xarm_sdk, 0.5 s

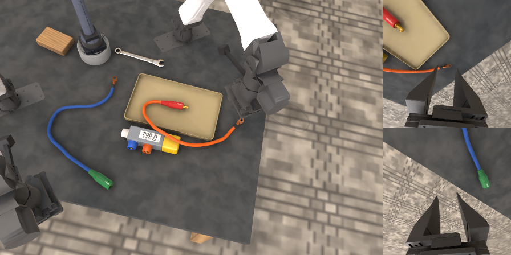R 398 -288 112, 1 8 -100, -6 99 8, 42. L 390 286 108, -1 6 -100, 12 99 6, 40. Camera 680 -115 867, -31 28 -91, 49 86 10
right.set_servo_cartesian([397.9, -287.5, 112.2, 175.6, 0.7, -176.3])
right.set_gripper_position(476)
left.set_servo_cartesian([390.2, 285.7, 107.7, 176.6, -0.8, 173.3])
left.set_gripper_position(453)

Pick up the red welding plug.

right.set_servo_cartesian([397.9, -255.6, 103.3, 172.4, 10.1, -172.3])
left.set_servo_cartesian([365.7, 248.0, 101.6, 173.2, -5.4, 145.8])
